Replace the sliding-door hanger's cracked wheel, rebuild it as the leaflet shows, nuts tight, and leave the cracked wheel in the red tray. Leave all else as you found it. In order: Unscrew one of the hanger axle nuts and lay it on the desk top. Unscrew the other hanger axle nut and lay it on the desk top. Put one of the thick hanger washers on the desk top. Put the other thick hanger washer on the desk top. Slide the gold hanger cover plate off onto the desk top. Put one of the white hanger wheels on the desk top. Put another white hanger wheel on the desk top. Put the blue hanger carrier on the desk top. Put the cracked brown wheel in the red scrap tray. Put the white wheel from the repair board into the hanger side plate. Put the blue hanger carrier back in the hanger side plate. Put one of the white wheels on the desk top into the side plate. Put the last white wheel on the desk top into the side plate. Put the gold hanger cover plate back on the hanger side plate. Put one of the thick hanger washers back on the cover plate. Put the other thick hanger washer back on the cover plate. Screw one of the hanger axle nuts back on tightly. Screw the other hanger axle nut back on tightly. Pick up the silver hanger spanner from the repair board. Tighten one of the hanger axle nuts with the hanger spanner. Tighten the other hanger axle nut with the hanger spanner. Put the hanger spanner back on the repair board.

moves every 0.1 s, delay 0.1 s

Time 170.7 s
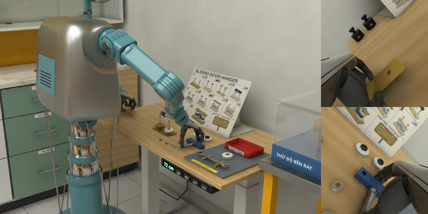C518 R535687679500600500584500553083t515499624i521597626m504597625e509599605 L453687795500600499420500440017t517476607i517433608m506455563e367613801

R500500500
Rt500497500i500501500
hold
hold
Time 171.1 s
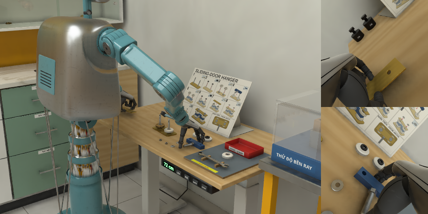C518 R535687679500600500584500553096t515490623i521603625m504603625e509599605 L453687795500600499420500440017t517476607i517433608m506455563e367613801

hold
hold
R500492500
R500477500
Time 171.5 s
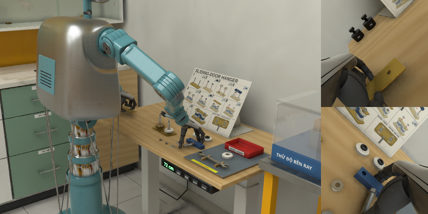C518 R535687679500600500584500553096t515490624i521603625m504604625e509599605 L453687795500600499420500440017t517476607i517433608m506455563e367613801

R500466500e507477493
R500463500
R498464504
R494466511500499501500
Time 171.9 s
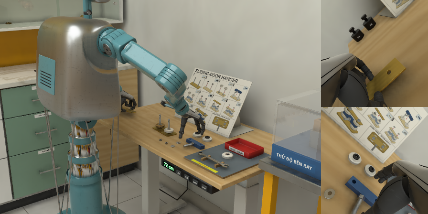C518 R535673679500600500585500553096t515490624i521603625m504604625e511591602 L453687795500600499420500440017t517476607i517433608m506455563e367613801

R488475522500497501500
R480488533500495500500
R475497541500495500500
R474500544500495500500
